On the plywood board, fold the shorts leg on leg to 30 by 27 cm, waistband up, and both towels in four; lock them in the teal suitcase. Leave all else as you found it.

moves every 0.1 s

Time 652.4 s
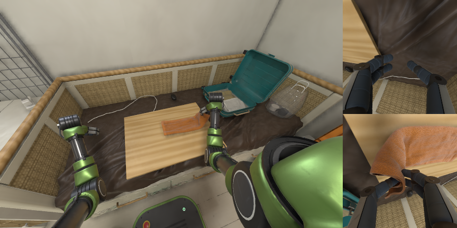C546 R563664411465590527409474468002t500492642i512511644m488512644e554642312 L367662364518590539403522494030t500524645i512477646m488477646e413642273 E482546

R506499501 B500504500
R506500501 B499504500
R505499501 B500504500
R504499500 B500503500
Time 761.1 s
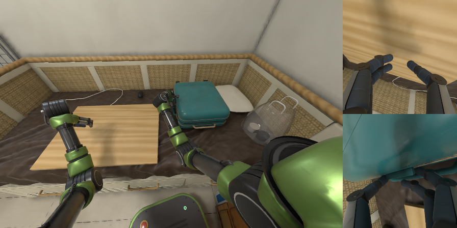C546 R508649424537579548491555417043t500466644i512542647m488510641e524639309 L372642356518590540403522492030t500524645i512477646m488477646e415637275 E482546

Rt500485501i500506500m500529505
Rt500485501i500501500m500524504
Rt500488501i500495500m500513502
Ri500494500m500507501
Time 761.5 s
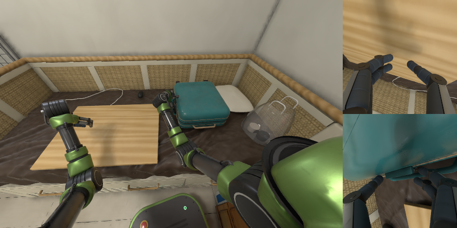C546 R507649424537579549492555417072t500454645i512547647m488538646e524639309 L372642357518590540403522492030t500524645i512477646m488477646e415637275 E482546

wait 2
Rt500496500
Rt500497500
Rt500498500
R503499500501501501500
R501500498503501501500t500499499
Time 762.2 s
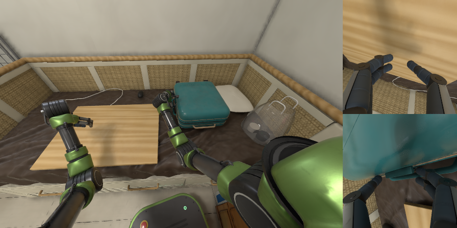C546 R507649424537579549492555417073t500452646i512543647m488541647e524639309 L372642357518590540403522492030t500524645i512477646m488477646e415637275 E482546

R500500496t500500499
R500496496503501500500
R500492498t500502500
R500490500t500502500
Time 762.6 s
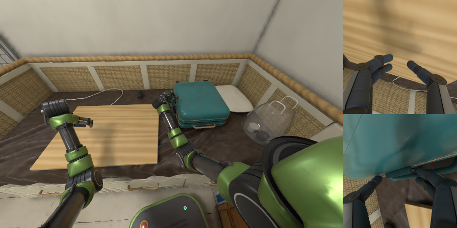C546 R507649423537578551491558419073t500452645i512543647m488541647e524640307 L372642356518590540403522492030t500524645i512477646m488477646e415637275 E482546

R500489502t500502500
R501490503t500502500
R502491504t500503500
R502492503
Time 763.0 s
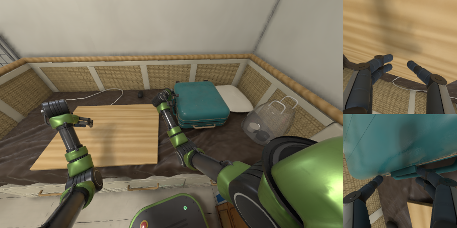C546 R507645425537577551491558419070t500455645i512543647m488541647e523639309 L372642356518590540403522492030t500524645i512477646m488477646e415637275 E482546

R502494503t500502501
R502496501t500502501
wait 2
R502499500
Rt500499500
hold
